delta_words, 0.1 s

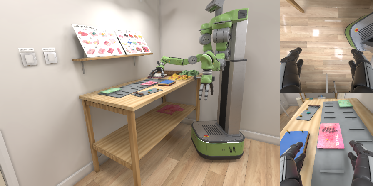R 163 246 1633, -47 61 -64, -80 1 59, 124, tips 18 -70 146, 18 70 147, -18 70 147, -18 -70 147. L 443 318 1018, 0 100 0, 63 0 78, 126, tips 18 74 147, 18 -74 147, -18 -74 147, -18 74 147. Base. Camera 324, -2 25 97, 100 7 0

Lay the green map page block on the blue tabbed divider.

R left 30 away 43 tipaway 1 cw 1 close 1t500500500i500500500m500500500r500500500 L right 0 B500500500
